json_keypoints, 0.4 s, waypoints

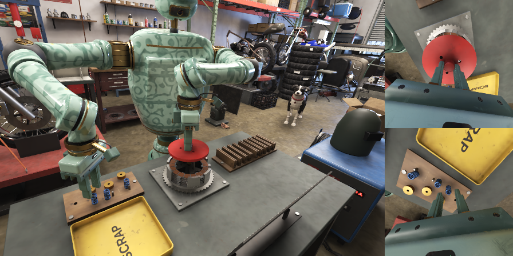R 500 -365 925, 0 -1 -100, 85 -52 0, 29. L 481 -89 1001, 1 1 -100, 95 -31 1, 24. Base. Camera 951 -299 1304, -81 39 -43, 40 91 6
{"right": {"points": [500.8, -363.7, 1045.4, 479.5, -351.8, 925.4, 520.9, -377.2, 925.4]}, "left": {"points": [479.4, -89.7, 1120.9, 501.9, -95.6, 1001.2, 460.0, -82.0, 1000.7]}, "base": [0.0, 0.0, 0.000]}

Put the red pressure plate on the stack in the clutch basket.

{"right": {"points": [500.8, -363.5, 1045.1, 479.6, -351.6, 925.2, 521.0, -377.0, 925.1]}, "left": {"points": [480.4, -87.1, 1117.4, 491.5, -89.2, 997.5, 472.5, -83.0, 997.3]}, "base": [0.2, 0.1, 0.000]}
